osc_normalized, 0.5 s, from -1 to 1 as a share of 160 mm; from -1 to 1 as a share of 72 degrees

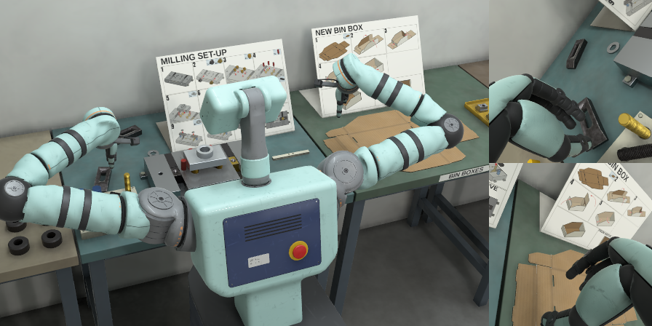R 418 -389 202, 1 0 -100, 81 -58 0, 29, tips 13 11 104, 13 68 105, 5 36 62. L 448 274 142, 1 0 -100, -99 15 -1, 17, tips 13 -24 105, 21 -53 106, 6 -54 106. Base. Camera -892 449 1135, 74 -31 -60, -36 -93 4

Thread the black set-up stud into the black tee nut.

[0.004, -0.003, -0.003, 0.000, 0.000, 0.000, 0.28, 0.000, 0.000, 0.000, 0.000, 0.000, 0.000, 0.000, 0.000, 0.000, -0.022, 0.021, -0.012, -0.004, 0.001, -0.014, 0.33, 0.000, 0.000, 0.000, -0.002, -0.010, -0.010, 0.000, 0.000, 0.000, 0.000, 0.000, 0.000]
